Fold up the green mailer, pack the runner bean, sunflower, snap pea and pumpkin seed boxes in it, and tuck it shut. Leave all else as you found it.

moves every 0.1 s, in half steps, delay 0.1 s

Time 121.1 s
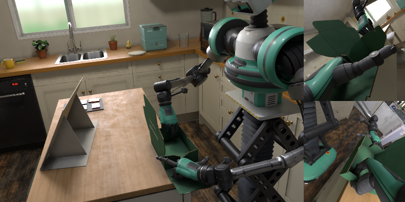C524 R512661516495598521524521405004t513535623i522554623m504555624r490543556l478542551e553619594 L512675457456581537564558449014t623484539i521455563m507456560r484354595l476463554e627632433

Rt506529487m501484492 Lt493470514r499501501
Lt491473513m497502504r499502503
Rm502483491 Lt488474512r500504506
Lt490482508m499503503r502504505
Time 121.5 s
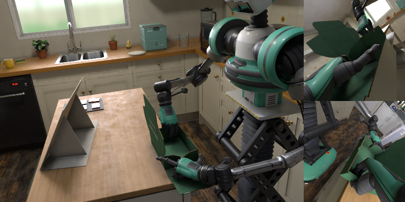C524 R511661516495598521524521405004t513535623i522554623m503554625r490543556l478542551e553619594 L513675457455581538563558449000t615453554i521455562m504455560r480355597l476463554e627632433

Lt490484508m501503503r505504505
Rm499485491 Lt489482506m503504501r509502503
Lr511500501
Lm503505500r511499499
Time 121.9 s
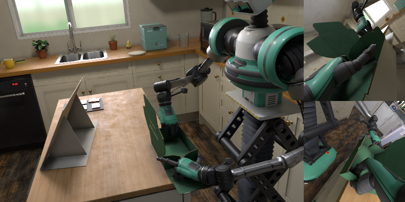C524 R511661516494598521524521405004t515535623i522554623m509554624r490543556l478542551e553619594 L513675457455580538561559448000t614450554i521455563m505455561r480356598l476463554e627632433

Rt505530486i499491496m496486492 Lt490484507m503505499r511499498
Lt490485508r511496494
hold
Rt507530486m496485492
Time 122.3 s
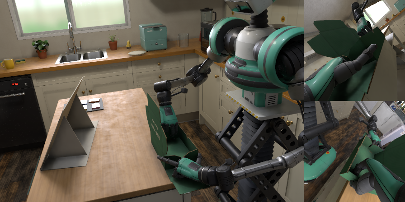C524 R511661516494598521524521405004t515535623i523554623m509554624r490543556l478542551e553619594 L513675457454580539561560448000t614450555i521455563m508457559r483354596l476463554e627632433

Rt505522491i498493497m497488493 Lt490478495m497502505r498496495
R497506503501494499500t502508497i499498499m499496498 Lm497501506r497496494
R496504504501490499500t500499500i500501500m500501500 Lm497501508r496496494
R496502504m500501500 Lt491482498m497500508r500496494
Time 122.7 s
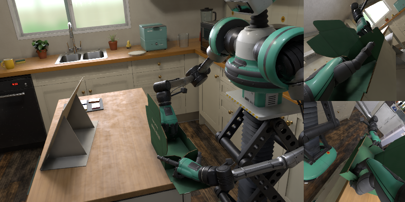C524 R511661516494598521527521406006t515534623i523555624m509555625r490543556l478542551e552619594 L513675457454580538561560448000t613443548i521455562m505456560r479352593l476463554e627632433

R496500504t499498500i500501500m500502500 Lr504496494
R496496504494498497500t500498500i500501500 Lm499501507r508496494
R495492506489498495500t500498500
R495494506486500495500t500499500m500500499
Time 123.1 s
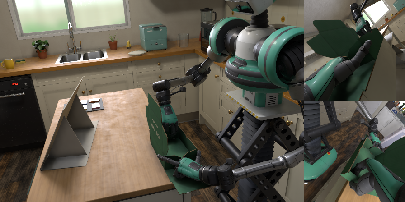C524 R511660517495599516529517406011t515532623i523558624m509558625r490543556l478542551e553618595 L514675457454580538561560448000t612438546i521455563m503455561r479350591l476463554e628632433

R495498506486500495500t500501500i500499499 Lt492486498m503504501r504502503
R493504504487500496500 Lt492484494m503505500r507502503
R493510504 Lt491483493m503505499r509501502
R496514502i500498499 Lt491484493m503505498r511498498
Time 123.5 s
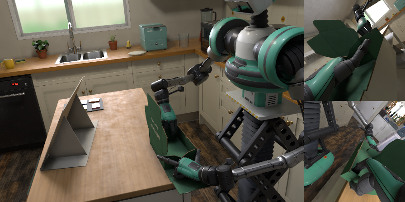C524 R511660517498600508529508405011t515533623i524558624m509558624r490543556l478542551e555618597 L513675457454580538561560448000t612435540i521455562m506455560r480352594l476463554e627632434

R497514500499500499500 Lt491486498r511496494
R499512501i500498499 Lt493490504m501505499r511496494
R497512503501500499500m500499500 L500524503
hold
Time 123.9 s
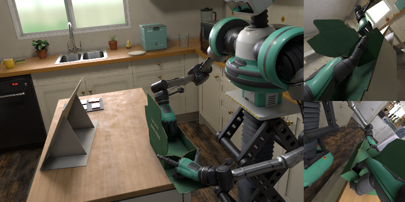C524 R511661517497600507529507405010t515533623i524557623m509558624r490543554l478542551e555618597 L513675457454580538562560449000t611434536i521455562m507456558r483351592l476463554e627632434

Rr500499502
Ri499498500
hold
Rt500499501i500506502m497498501r500497513l501497509
R496510504501498499500t500502501i500507502m497496501r500497512
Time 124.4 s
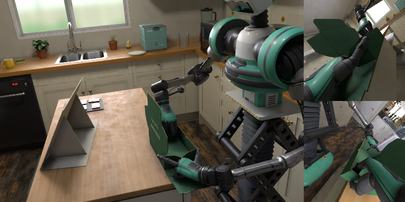C524 R511661517497600507529507405010t515533623i523558624m509558625r490542555l478541552e555618597 L513675457455580539562559449000t611434536i521455562m507456558r483350591l476463554e627632433

R492512506503496497500m498501501
Rt500504501
Rt500504501
Rt500504500
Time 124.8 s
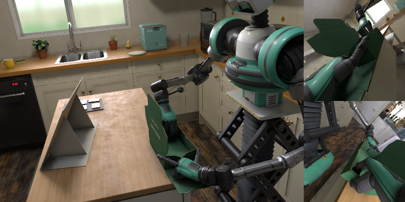C524 R510661517496600507531508405011t515535625i523564625m507559626r490540560l479539559e555618597 L513675457455581538562559449000t611434536i521455562m507457558r483350591l476463554e627632433

Rt500501499m499498499
Rt502513495i499494499m499492497r500501504l500501499
Rt503526489i498488496m499486493r500501502l501500497
Rt505534483i498484494m499482491r499502499
Ri499488495r499501498l501501497
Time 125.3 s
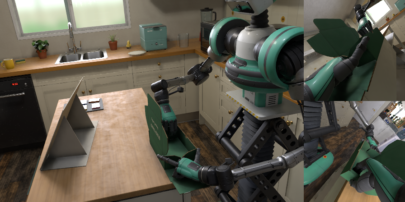C524 R510661517496600507531508405005t515538624i522558624m507557625r491541559l479539558e555618597 L513675457455581538562559449000t611434536i521455562m507457558r483350591l476463554e627632433

Ri499490496r499501498l501501497
Rr500500498
Rt503529486i498492497m496486493l500500498
R497518503t502525488i499494498m496487494l500500498
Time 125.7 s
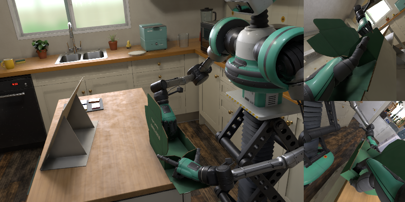C524 R510661517497600507531508405003t516539624i523557623m509557625r490543557l479540555e554618597 L513675457455581538562559449000t611434536i521455562m507457558r483350591l476463554e627632433

R496520504t501523490i499495498m497489494r500500499l500500498
R496524504497502497500t502521491m499490495l500501498
R494528503t502519493i499496499m500490496
R496530504498502496500t502519493m500491496l500501499
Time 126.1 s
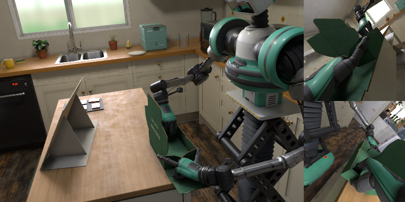C524 R510661517497600506531507405004t516538624i523557623m506556624r490544556l478540552e555618597 L513675457455581538562559449000t611434536i521455562m507457558r483350591l476463554e627632433

R495530506t501518493i500497499l500501499
R495530506m499493497
R496530507501502496500t501518493i500498499
hold
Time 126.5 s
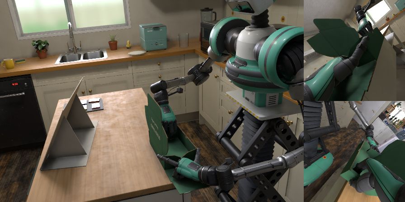C524 R510661517496600505532506405004t516537624i523557623m506555624r490544555l478541551e555618597 L513675457455581538562559449000t611434536i521455562m507457558r483350591l476463554e627632433

Rt501518494
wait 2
Lt501514519m497501507r498503504
Lt501516522m497501508r496503504
Lt500515523r496503503
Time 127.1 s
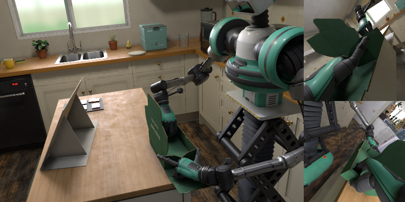C524 R510662517496600506532507406005t516537624i523557623m506555624r490544555l478542551e555618597 L513675457455581539562559449000t612439544i521455562m506457558r481351593l476463554e627632433

Lt500506508m498500508r498500499
Lt500500498r502496494
Lt500500497m500500508r505495494
Lt500499496m501500508r509495494
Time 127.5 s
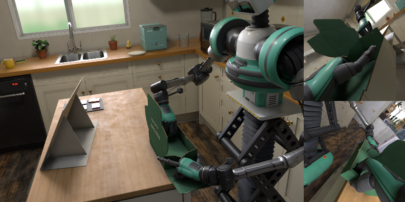C524 R510662517496600506532507405005t516537624i523557623m506555624r490544555l478542551e555618597 L514675457455581538562559449000t612449558i521455562m504456560r479354596l476463554e628632433

Lm503500507r510496494
Lt500500499r510496494
Lm503501506r509496494
Lt501500500r506496494
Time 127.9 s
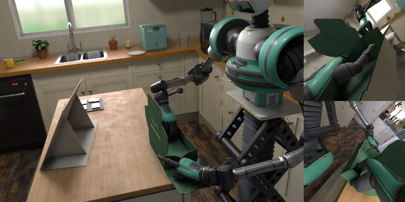C524 R510662517496600506532507405005t516536624i523557623m506555624r490544555l478542551e555618597 L514675457455581538563559449000t612449554i521455562m507455560r484350591l476463554e628632433

Lm500502505r503498496
Rt501518494i500499500 Lt505515499m497503504r499500500
Lt504510494m497503503r496501501
Lm497503503r494501501
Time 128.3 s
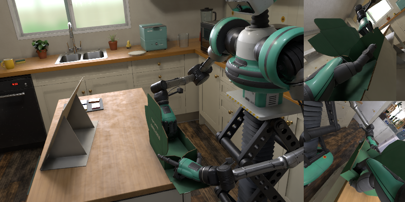C524 R510662517496600506532507405005t516536624i523557623m506555624r490544555l478542551e555618597 L513675457455581538563559449000t615455554i521455562m506455560r483349589l476463554e627632433

Lt502507495m497503503r494502502
Lt503509494r496500499
Lt503507494m499503504r501500499
Lm502502504r504499499
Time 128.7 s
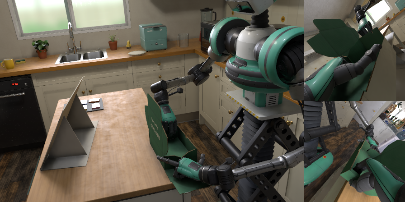C524 R510662517496600506532507406005t516537624i523557623m506555624r490544555l478542551e555618597 L513675458455581538562559449000t619465546i521455562m503456559r477353594l476463554e627632433

Lt501500497m503502505
Lt500500498r506496494
Lm503501506r507496494
Lr508496494
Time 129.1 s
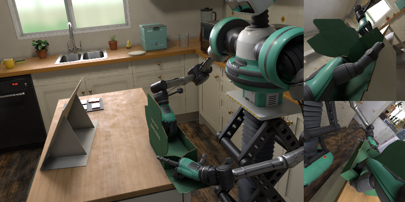C524 R510662517496600506532507406005t516537624i523557623m506555624r490544555l478542551e555618597 L513675457455581538562559449000t620466542i521455562m506455559r482353595l476463554e627632433

Lt500500499m501501506r507496494
Lt500499499m499501506r505496494
R496528507t501513495m500495498 L497524506501502499500m497501506r502496494
R496522507t500505499i500499500m500498500 L499524507504502493500t500499499r500496494
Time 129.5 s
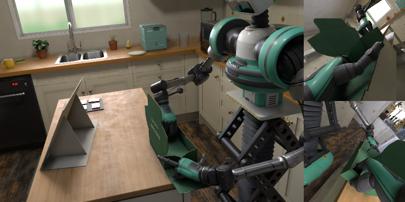C524 R510662517496600506532507406005t516537624i523557623m506555624r490544555l478542551e555618597 L513675457455581538563559449000t620466541i521455562m507455560r484351592l476463554e627632433

R496514507t500499500i500501500m500501500r500500501 L499526507505502489500m497502505r498497494
R496508507t500499500i500502500m500501500r500500501 L497526506504502490500m498502505r497498497
R495502506t500498500i500502500m500502500r500500499 Lm499502505r495501500
R496500504r500500499 Lm500502505r498502503
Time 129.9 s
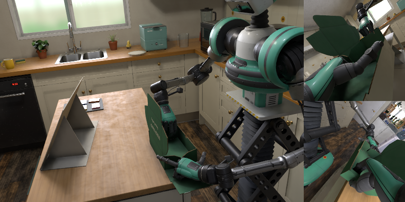C524 R510661517497600506532507405008t516535625i523558624m506557625r490544555l478542551e555618597 L514675457460583539567555450000t620465540i521456562m504455560r482348588l476463554e627632431

R496502504m500500499r500500499 Lm502502505r501503505
Lm503502506r506502503
Lm503501506r509502503
Rm500497499 Lm502501507r511502503
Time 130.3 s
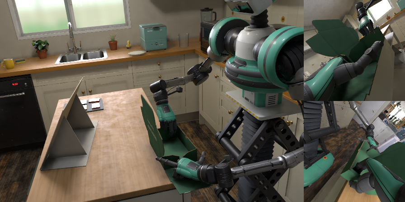C524 R510661518498600506531506405011t516534625i523560624m506560625r490544555l478542551e555618598 L513675457460583539567555450000t620465540i521456562m506456559r480351593l476463554e627632431

Rr500499500 Lm501500507r511505505
Lm499500508r509505506
Ri500499499m499497498 Lm497500508r505505505
Lr501507507
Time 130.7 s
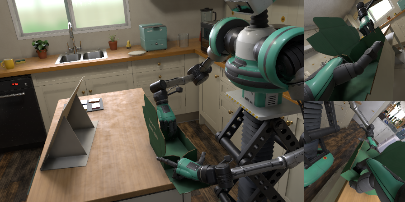C524 R510661518498600506531506405011t516534625i523560624m506559625r490543555l478542551e555618598 L514675457460583539567555451000t620465540i521456563m507455560r486353596l476463554e627632431

Rm499497498 Lr497506507
Rm500497499 Lt499499500m497501506r494506507
Rm500496499 Lt498496502m498501506r493503503
Lm499502505r495499499
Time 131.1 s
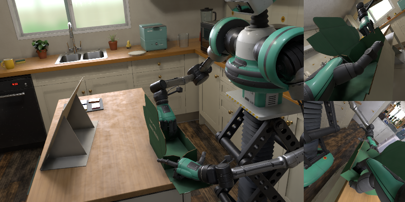C524 R510661518498600506531506405011t516534625i523560623m505559624r490543555l478542551e555618597 L514675457460583539567555450000t620464540i521456563m504455560r480359602l476463554e627632432

Lt499498502m501502505r501495494
Lm503502505r507494493
Rm501497498 Lm503502505r511495494
Rr499500500 Lm503502505r511495494
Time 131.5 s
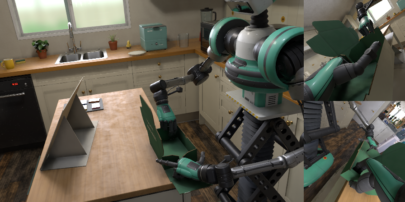C524 R510661518498600506531506405010t516534625i523560623m505558624r490543555l478542551e555618597 L514675457460583539567555450000t618462542i521456562m505455560r479356599l476463554e627632431

Lr511495494
Lm500502505r510496494
Lm498502505r508496494
Rr500501500 Lm497502505r505496494
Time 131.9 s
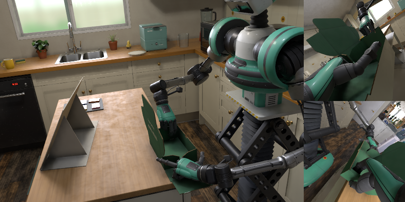C524 R510661518498600506531506405010t516534625i523560623m506558624r489544555l478542551e555618598 L513675457461583539567555451000t618462542i521456562m507455560r485354596l476463554e627632431

Lr502496494
Rm499496499r501500500 Lm497502505r499496494
R496502502 Lr497496494
R497498500506500500500 Lr497496494
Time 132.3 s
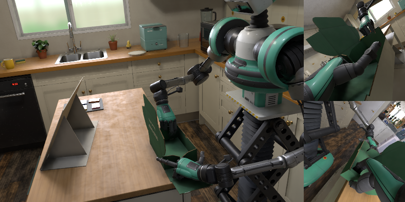C524 R510661518498600506531506405010t516534625i523560623m506558624r490544555l478542551e555618598 L514675458461583539568555451000t618462542i521456562m504455559r483353595l476463554e627632431

R497494500507500501500 Lm500502506r498496494
Ri500500501 Lm502501506r500496494
Lm503501506r504496494
Lm503501507r507498497
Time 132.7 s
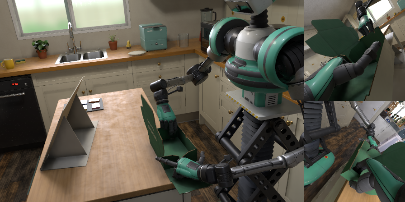C524 R510660518497600509531509405011t516534625i523560624m505559625r490544555l478542551e554618597 L514675457460583539567555450000t618462542i521456562m505455559r478349589l476463554e627632431

Lr510500500
Lr511503504
Lm499501507r510508510
Rm500496498 Lm497501507r507510512
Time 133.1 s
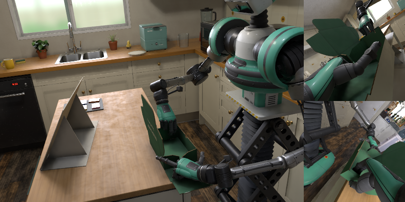C524 R510660518497600509531509405011t516534625i523560624m505558625r490544555l478542551e554618597 L513675457461583539567555450000t618462542i521456563m507455560r485350590l476463554e627632431

Lr503510512
Lm497501506r499511511
Rm500496497 Lm498501506r496510509
R497500500 Lr494505505
